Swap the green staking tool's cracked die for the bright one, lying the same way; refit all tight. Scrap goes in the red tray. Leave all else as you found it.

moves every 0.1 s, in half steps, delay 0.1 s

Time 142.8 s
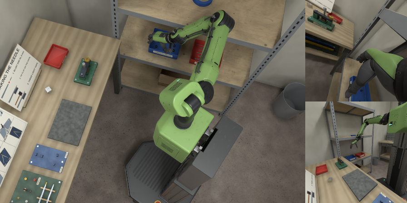C569 R529915491500600500417500556096t515488623i521606624m504606625r487607622e591808462

hold
Rm500498500
Ri498500500m500481499r500489501
Ri496500500m500456485r500458494
Ri495500500m502446462r502437467
Rm502460457r503451448
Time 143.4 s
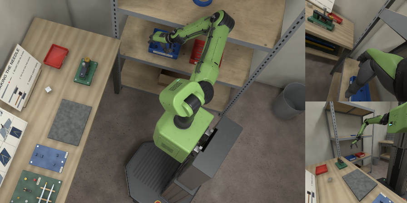C569 R529915491500600500417500556080t515488623i517606624m504560608r488561612e591808462

Ri498500500m502484470r502480459
Rr501497481
Rm500499494r500499493
Rt500501500i500499500m500500496r500500494
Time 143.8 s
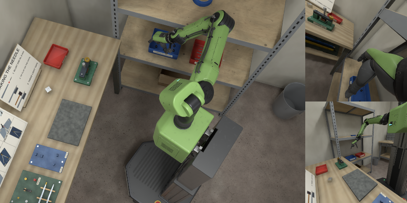C569 R529914491500600500417500556072t515488623i515605624m506544578r490540571e591808462

R494494490504498504500t500509501i500491501r500501496
R485488474508498510500t500514501i500488501
R472480449511496518500t500515501i500485501
R460474429515492524500t500513500i500486500
